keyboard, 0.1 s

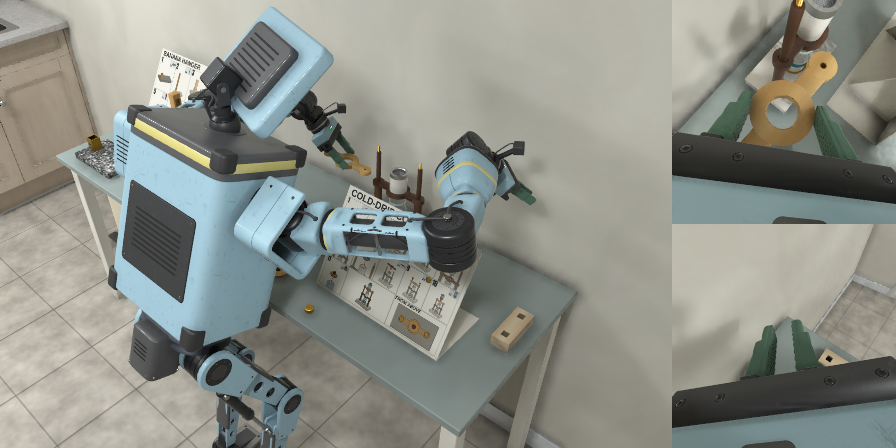R 436 855 1199, 77 64 5, 6 0 -100, 19. L 8 975 1582, 60 78 -16, -26 -1 -97, 70. Base. Camera 1207, -2 61 79, 100 3 0

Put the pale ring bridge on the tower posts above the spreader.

L> d11 r13 s15 x10
